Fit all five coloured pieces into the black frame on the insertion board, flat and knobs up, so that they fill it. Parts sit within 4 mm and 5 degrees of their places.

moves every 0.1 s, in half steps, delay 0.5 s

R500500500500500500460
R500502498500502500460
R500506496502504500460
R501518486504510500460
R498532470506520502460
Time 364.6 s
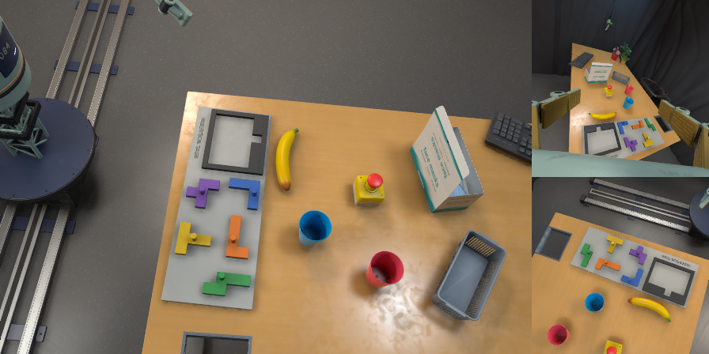C563 R487662430575543449456475414176e354531480

R499552454508532504460
R497566442512542503460
R496576434514550501460
R494580428514556501460
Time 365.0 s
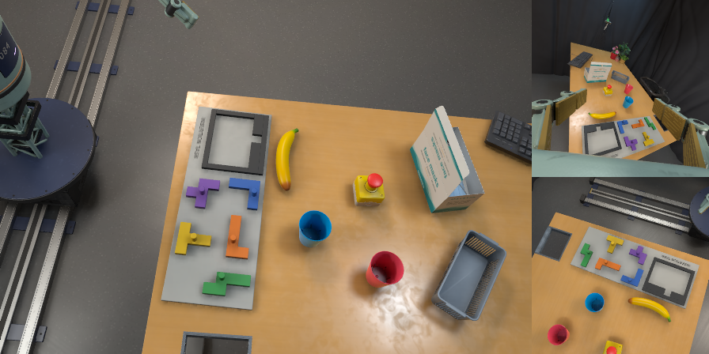C563 R486664427572544446451477416136e355531480

R494582428516560501460
R494584430518562501463
R494586430520562501500
R494594428522562499500
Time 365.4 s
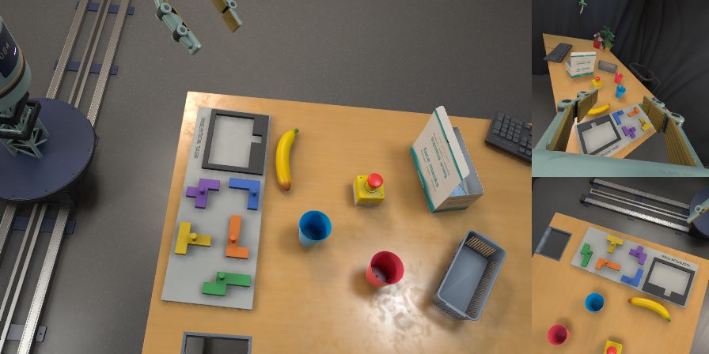C563 R486676417556550434431483429096e370538479

R494608424524562497500
R492616424528564494500
R494614428528560492500
R494606432527554490500
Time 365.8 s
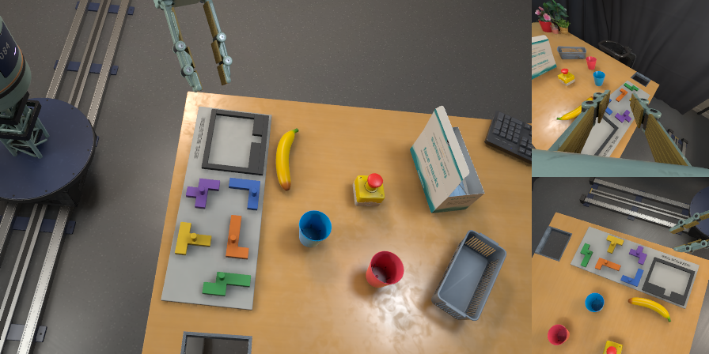C563 R485694402524560424407491464045e391551475

R493586446523542489500
R496560462515528489500
R497534480508514494500
R500516492504504496500
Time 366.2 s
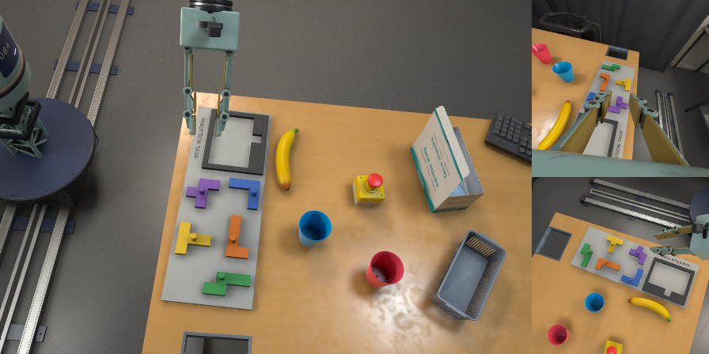C563 R483718386492574433400497509044e411570460

hold
hold
hold
hold
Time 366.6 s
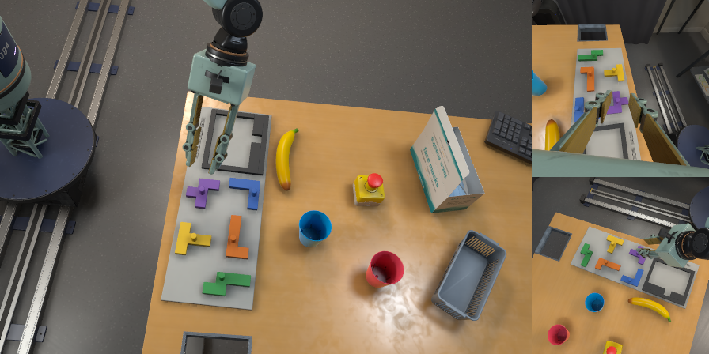C563 R482732377481582446405499533044e417581448

hold
hold
R500502498
R500506498
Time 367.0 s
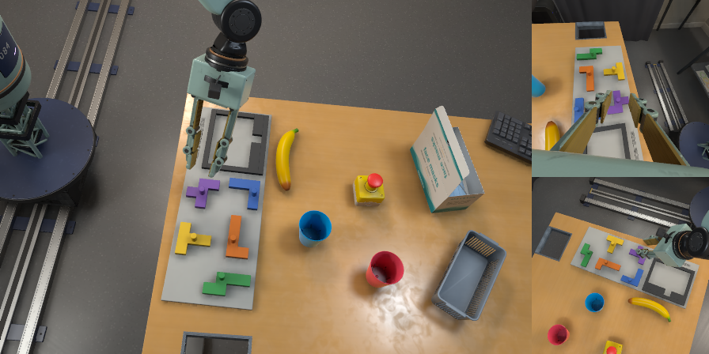C563 R482732377482583447405500533044e417580448

R500514496
R500524492
R497540488
R497554486
R497562484500500500500
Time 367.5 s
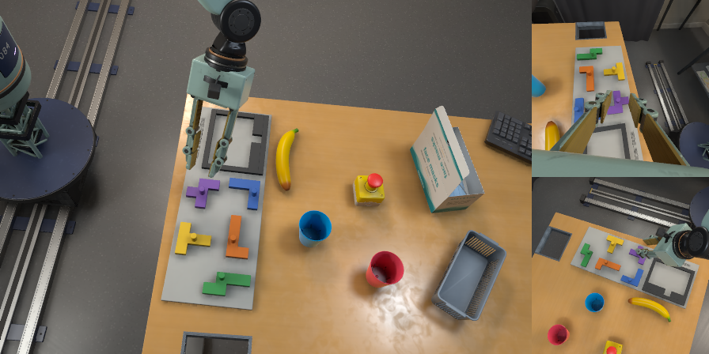C563 R482733377482583447405500532044e417581448

R497558484
R497548488
R498534492
R498520496
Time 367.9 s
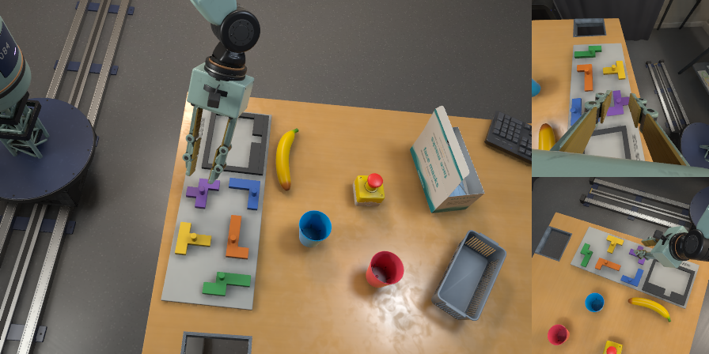C563 R482741374481583447405500533044e420585445

hold
R500500500
hold
hold
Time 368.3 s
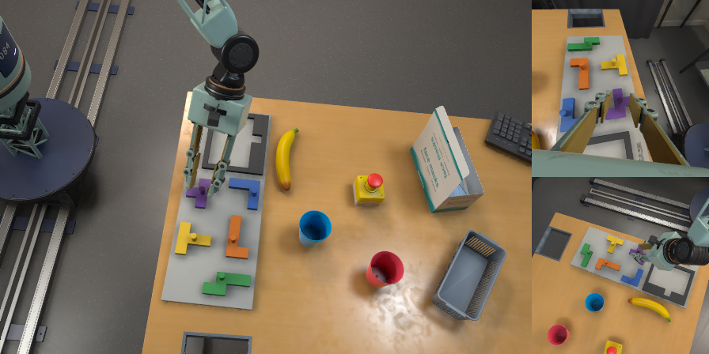C563 R481752372481583447406499533044e424592442

R500500500500500500460
R500500500500500500460
R500500500500500500460
R500498500500500500469
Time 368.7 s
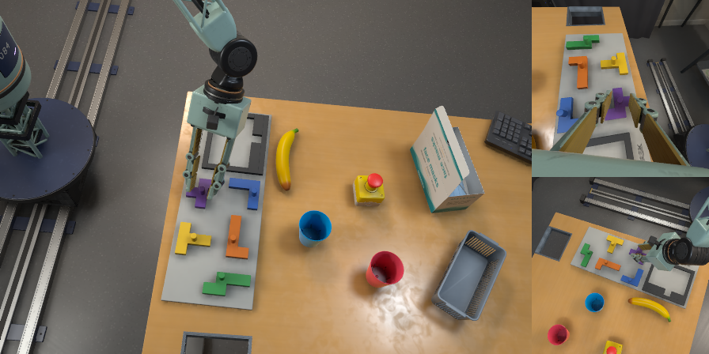C563 R481752371481583447405500533044e424593442

hold
hold
hold
hold
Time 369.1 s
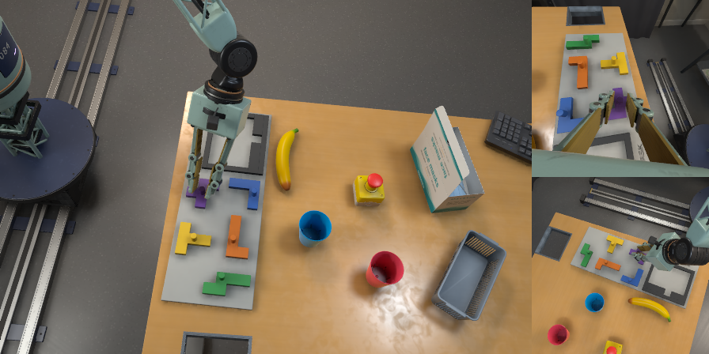C563 R481752371481583447405500533017e424593442

R500494500
R500488500500498500500
R502480504502490500500
R507474510502478500500
R511470517504462502500
R515472523506448504500
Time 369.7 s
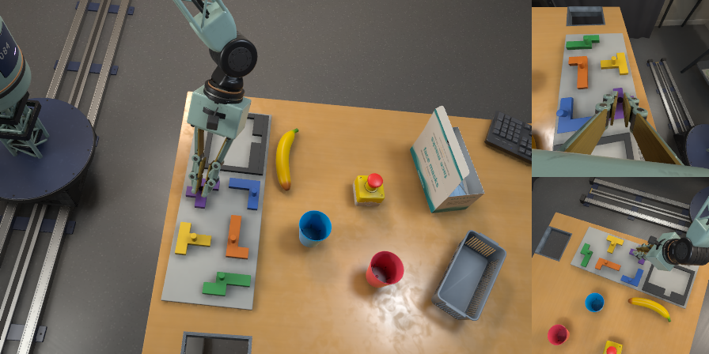C563 R481751371482583447405500532014e424592442

R518480527508438504500
R520488529508434502500
R520494531510432501500
R518498533512432501500
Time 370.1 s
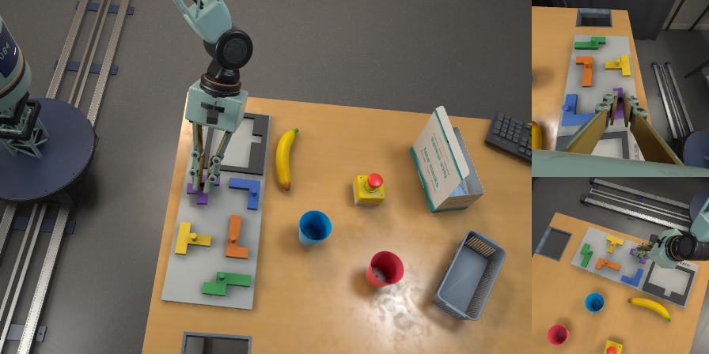C563 R483747373490583445401499517014e420586444

R518500531512434499500
R518502531512436499500
R520502531512436499500
R520500531512436497500
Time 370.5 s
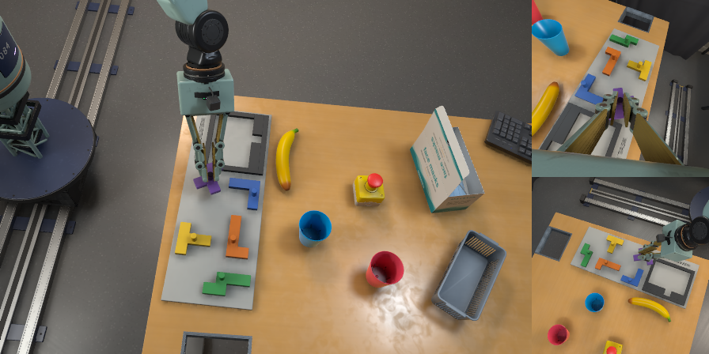C563 R487744380515586451407495463014e412576445

R518500531512434495500
R518500531512434495500
R518502529512436493500
R522500529512436493500
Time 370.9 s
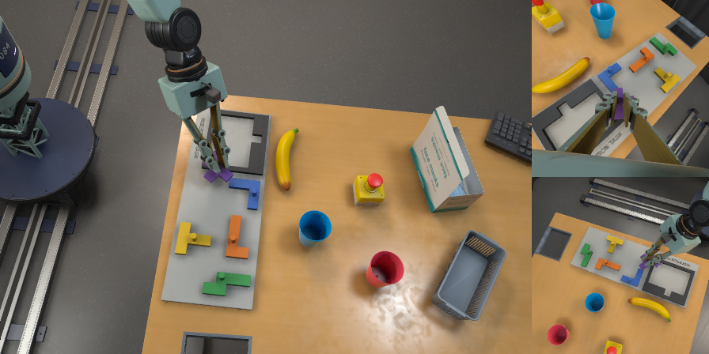C563 R491744386532588465429497429014e405570441

R518502529510434493500
R520500529508434492500
R522500529507432490500
R522498529507432490500
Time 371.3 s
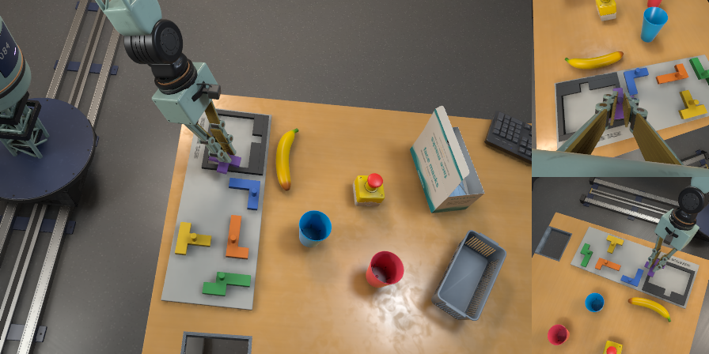C563 R495744393545589488469503405014e400570433

R520500529507430490500
R520500531505428490500
R522504529503426490500
R522506529501426490500
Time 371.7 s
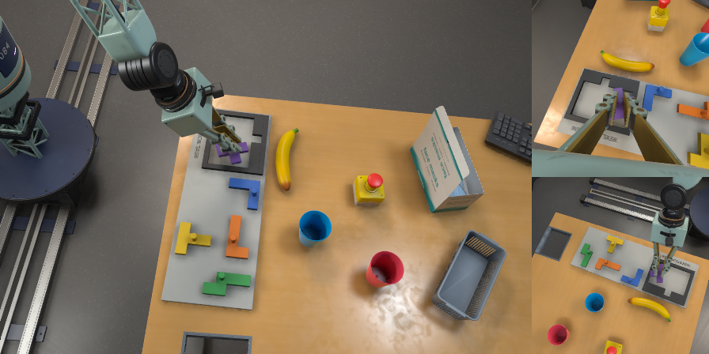C563 R499744400548587514518506402014e400574424

R520512529501430490500
R518516527500438492500
R515518519500452494500
R511516511500468496500
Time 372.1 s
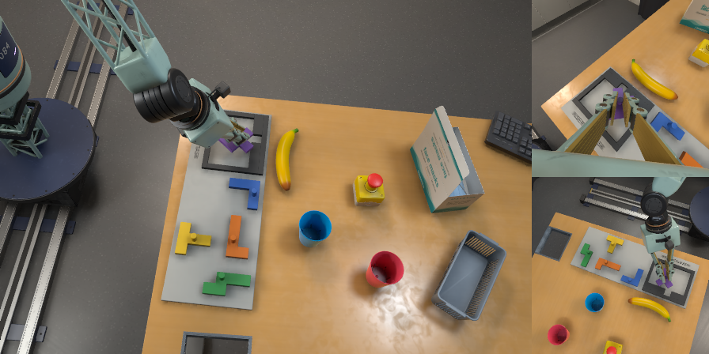C563 R504744408536584541570505429014e405584416

R506510506500486498500
R502504502500496498500
hold
hold
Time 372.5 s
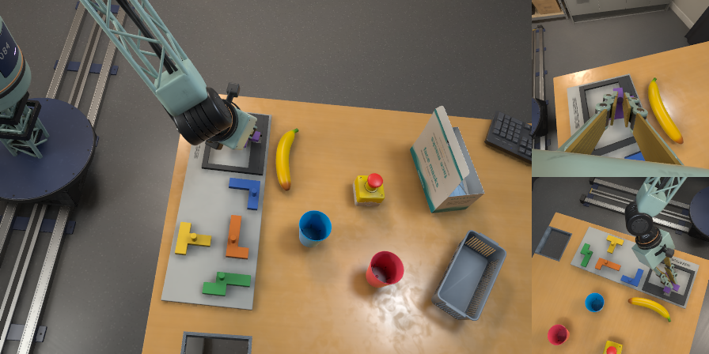C563 R506746412521583552592501461014e414597414

hold
hold
hold
R500502500
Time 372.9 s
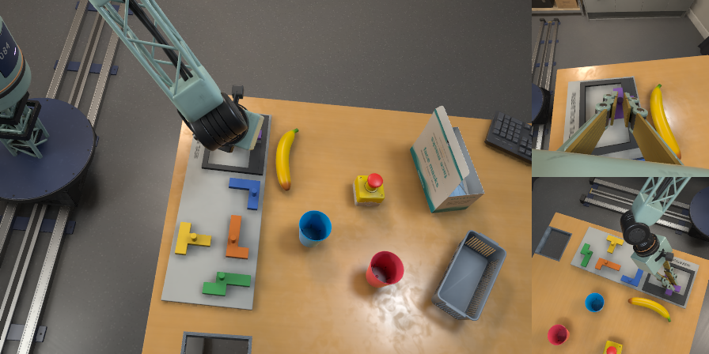C563 R507748413518583553595500468014e416599414

R502504496
R502506496
R500508498
R500510500
R500510500
R500510500
R500510500
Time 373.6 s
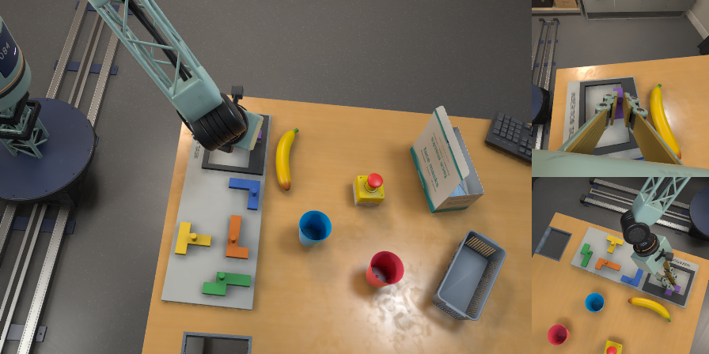C563 R507748413518583553595500468014e416600414

R500510500
R500510500
hold
hold
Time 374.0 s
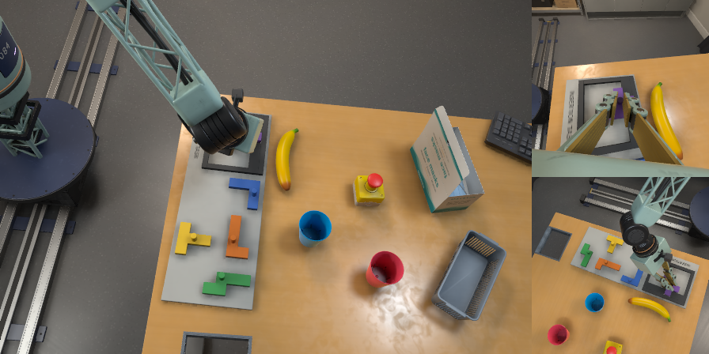C563 R507750413518583553595500468014e417602413

hold
hold
hold
hold
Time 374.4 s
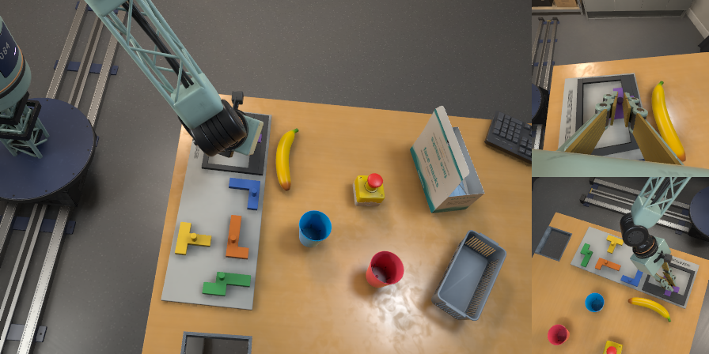C563 R507752413518583553595500468014e417603413

R500502500500500500512
hold
hold
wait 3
R500494500
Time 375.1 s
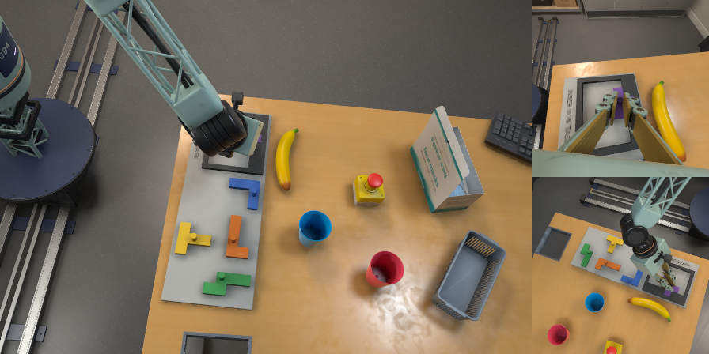C563 R507753412518583553595500468024e418603413

R500488500
R500480496
R500474492500502500518
R496472474500508500500
R493474452500516502500
